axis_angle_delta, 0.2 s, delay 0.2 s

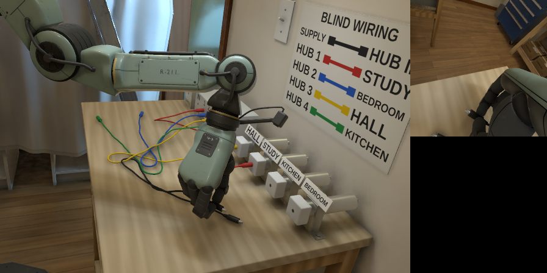R 560 -359 889, 19 13 -97, -77 -59 -23, 0, tips 22 44 127, 25 68 130, 8 54 75, -14 51 68. Base. Camera 314 -866 1315, 35 83 -44, 94 -34 11

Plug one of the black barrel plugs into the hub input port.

position: 1.3 9.8 1.7; rotation: -0.18 -0.28 0.94 9.5; gripper: 0.0; thumb: 0.3 1.7 -1.0; index: 0.4 -1.8 -1.2; middle: 0.0 0.0 0.0; ring: 0.0 -0.1 0.0
base: 0.0 0.0 0.0
